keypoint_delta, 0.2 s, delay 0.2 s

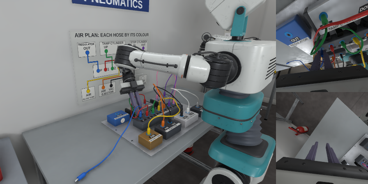R 483 290 1272, 0 100 0, -31 0 -95, 36. L 11 389 797, 30 76 -57, 89 -2 45, 13. Base. Camera 462, 0 33 94, 100 -1 0

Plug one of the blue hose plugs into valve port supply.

R500500500 L500506500489501494512500505 B500500500
